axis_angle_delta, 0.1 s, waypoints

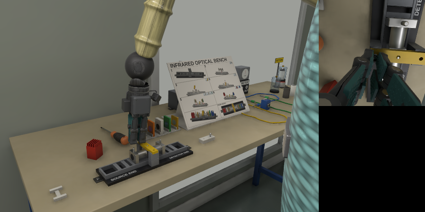R 611 -330 79, 4 4 -100, -76 65 0, 8. Camera 213 299 433, 43 -85 -32, -89 -45 0

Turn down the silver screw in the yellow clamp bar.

position: 0.0 0.3 0.1; rotation: 0.70 -0.37 0.61 0.3; gripper: 2.0
